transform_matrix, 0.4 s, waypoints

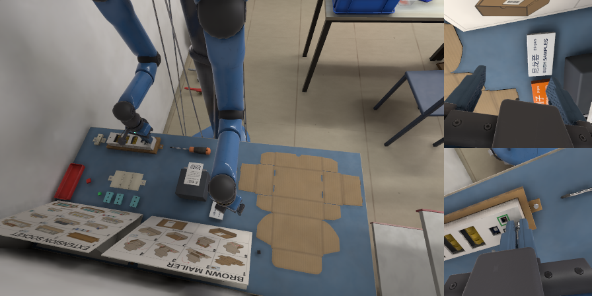R 301 -116 69, 0 0 -100, -19 98 0, 7. L 387 360 107, 0 0 -100, 0 -100 0, 94. Base. Camera 504 496 921, -34 -30 -89, -50 86 -10
right matrix: -0.981 -0.194 -0.002 0.301 -0.194 0.981 0.003 -0.116 0.002 0.003 -1.000 0.069; gripper: 0.007
left matrix: 1.000 0.000 0.000 0.387 0.000 -1.000 0.000 0.360 0.000 0.000 -1.000 0.107; gripper: 0.094
base: 0.000 0.000 0.000

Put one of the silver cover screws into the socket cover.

right matrix: -0.981 -0.194 -0.002 0.301 -0.194 0.981 0.003 -0.117 0.001 0.003 -1.000 0.063; gripper: 0.005
left matrix: 1.000 0.000 0.000 0.388 0.000 -1.000 0.000 0.360 0.000 0.000 -1.000 0.107
